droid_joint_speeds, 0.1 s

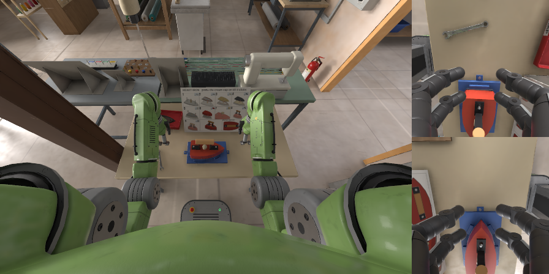R joints 1 -27 81 59 118 150 -64, 458 -202 201, 0 0 -100, -100 -3 0, 40, tips 18 -28 147, 18 28 147, -18 28 147, -18 -28 147. L joints 3 -28 81 61 118 151 -64, 453 215 202, 0 0 -100, 100 2 0, 40, tips 18 28 147, 18 -28 147, -18 -28 147, -18 28 146. Torso joints 847. Base. Head 0 60. Camera 99 0 827, 50 0 -87, 0 -100 0

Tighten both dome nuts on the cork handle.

done
